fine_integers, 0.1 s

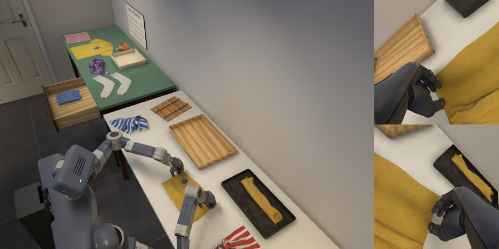R 597 -114 859, -10 -1 -99, 99 12 -11, 20, tips 15 29 124, 21 64 125, 4 64 125, -13 65 122, -27 66 109. L 568 151 858, -11 -1 -99, -99 -7 11, 21, tips 15 -29 124, 21 -65 125, 4 -64 125, -12 -65 122, -28 -67 109. Base. Camera 108 -763 2159, 38 65 -66, 86 -50 0
59720,-11404,85896,-20374,-22937,1194,2000,1507,2935,12429,2092,6449,12543,377,6421,12497,-1272,6453,12167,-2741,6647,10943,56772,15062,85838,22401,-20867,-1160,2059,1499,-2894,12400,2104,-6468,12496,386,-6439,12531,-1244,-6472,12182,-2757,-6719,10883,0,0,0

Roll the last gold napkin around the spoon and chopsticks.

60668,-11249,86122,-20298,-23262,826,2011,1455,2897,12434,2141,6439,12598,374,6427,12494,-1292,6415,12168,-2735,6637,10942,57373,15437,86162,22622,-20893,-850,2051,1495,-2906,12400,2105,-6454,12494,383,-6489,12537,-1293,-6455,12191,-2748,-6726,10880,5,-4,-1
